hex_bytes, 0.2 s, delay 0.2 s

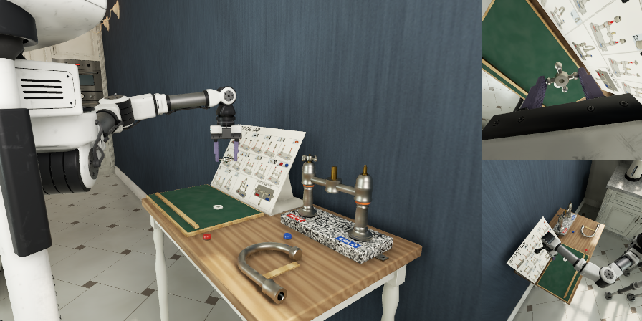R -56 207 1044, -1 100 0, 99 1 12, 58. Base. Camera 372, 0 20 98, 100 1 0

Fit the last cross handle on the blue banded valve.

62593F76380D7EB784905800800800
